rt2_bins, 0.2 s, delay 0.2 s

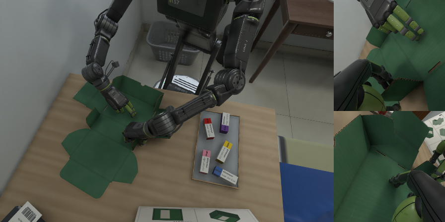R 500 -96 15, 3 3 -100, 14 99 3, 96, tips 15 -12 122, 24 106 124, 6 106 125, -10 40 66, -21 39 60. L 619 53 55, 34 0 -94, -2 100 -1, 35, tips 15 -21 124, 23 -71 126, 6 -71 125, -10 -41 66, -21 -39 60. Base. Camera 778 271 798, -41 -20 -89, -48 88 2

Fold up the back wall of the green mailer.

0 128 128 128 128 128 128 20 128 128 128 128 128 128 128 128 128 128 128 128 128 128 128 128 128 128 128 128 128 197 128 126 128 128 131 128 128 131 128 128 128 128 128 128 128 128 128 128
